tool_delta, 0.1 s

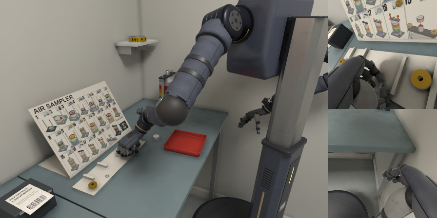R 477 585 1066, -25 93 -28, -59 8 80, 96, tips 15 -12 123, 21 106 124, 4 106 125, -13 107 122, -28 104 102. L -159 571 792, -1 100 0, 91 1 42, 3, tips 18 -33 106, 19 -59 107, 6 -43 69, -10 -40 61, -21 -40 55. Camera 572, 0 40 92, 100 1 0

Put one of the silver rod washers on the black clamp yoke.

R500500500t500500500i500500500m500500500r500500500 L500500501500500500497t500497498i501504499m500500497r500499497l501500499
